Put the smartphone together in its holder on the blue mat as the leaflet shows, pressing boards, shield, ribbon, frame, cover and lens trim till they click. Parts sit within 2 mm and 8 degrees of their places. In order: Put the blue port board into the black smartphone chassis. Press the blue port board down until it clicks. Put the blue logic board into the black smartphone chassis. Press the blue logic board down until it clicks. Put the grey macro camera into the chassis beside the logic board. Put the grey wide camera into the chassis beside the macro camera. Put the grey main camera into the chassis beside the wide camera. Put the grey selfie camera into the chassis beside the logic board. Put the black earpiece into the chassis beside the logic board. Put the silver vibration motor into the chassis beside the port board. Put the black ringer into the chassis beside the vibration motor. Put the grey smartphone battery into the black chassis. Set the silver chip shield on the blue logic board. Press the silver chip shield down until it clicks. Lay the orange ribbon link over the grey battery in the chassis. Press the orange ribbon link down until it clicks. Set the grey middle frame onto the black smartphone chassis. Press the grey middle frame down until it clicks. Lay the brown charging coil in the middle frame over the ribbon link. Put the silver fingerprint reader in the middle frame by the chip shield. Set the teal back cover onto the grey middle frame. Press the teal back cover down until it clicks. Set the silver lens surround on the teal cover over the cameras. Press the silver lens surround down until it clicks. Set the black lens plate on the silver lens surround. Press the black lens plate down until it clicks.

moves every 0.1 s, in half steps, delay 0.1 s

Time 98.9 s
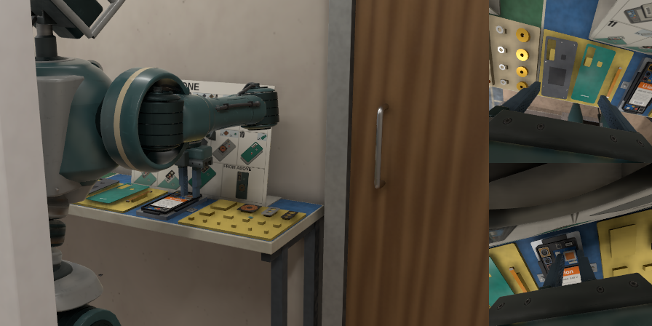C514 R465624662500600500587501450026e507556600 L403601679500600500587500451110e329545664

hold
hold
hold
R500502500
R500504500
R500508500
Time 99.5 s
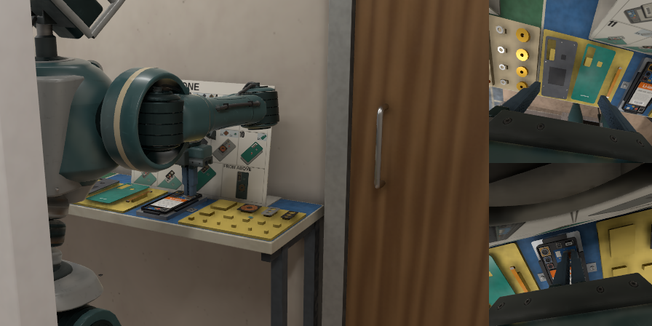C514 R465623662500600500587501450005e508556600 L403601679500600500587500451110e329545664

R500512500
R500516500
R500520500
R500522500
R500524500
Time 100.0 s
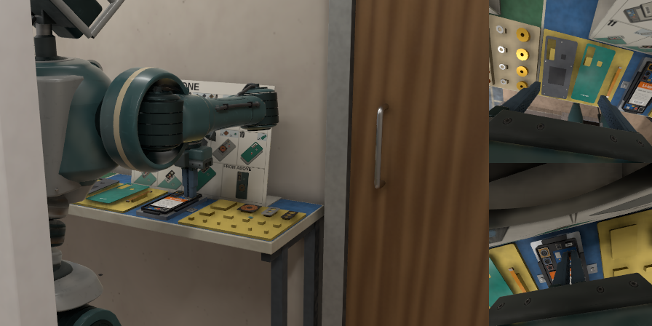C514 R465624662500600501587501450005e507557600 L403601678500600500587500451110e329545664

hold
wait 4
R499516501
R500506500
R500496500
R504486498500500500540e504486498 L501502501500500500460
